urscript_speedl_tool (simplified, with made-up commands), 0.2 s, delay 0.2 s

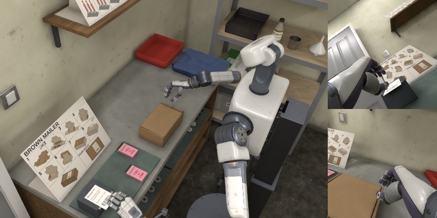R 95 1200 1338, -46 83 -31, -84 -28 47, 23, tips 15 28 124, 21 66 126, 4 66 125, -12 67 122, -27 69 109. L -136 1209 697, -69 47 55, 37 88 -30, 23, tips 15 -28 124, 21 -66 126, 4 -66 125, -13 -67 121, -27 -69 109. Base. Camera 1346, 4 69 72, 100 -5 0

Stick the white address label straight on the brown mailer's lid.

right: speedl(in_tool([0.000, 0.000, 0.000, 0.00, 0.00, 0.00]), a=5)
right: rq_move(193)
right: set_thumb([0.000, 0.000, 0.000])
right: set_index([0.000, 0.000, 0.000])
right: set_middle([0.000, 0.000, 0.000])
right: set_ring([0.000, 0.000, 0.000])
right: set_little([0.000, 0.000, 0.000])
left: speedl(in_tool([-0.002, 0.047, 0.038, 0.00, 0.00, 0.00]), a=5)
left: rq_move(194)
left: set_thumb([0.000, 0.000, 0.000])
left: set_index([0.000, 0.000, 0.000])
left: set_middle([0.000, 0.000, 0.000])
left: set_ring([0.000, 0.000, 0.000])
left: set_little([0.000, 0.000, 0.000])
set_base([0.000, 0.000, 0.00])
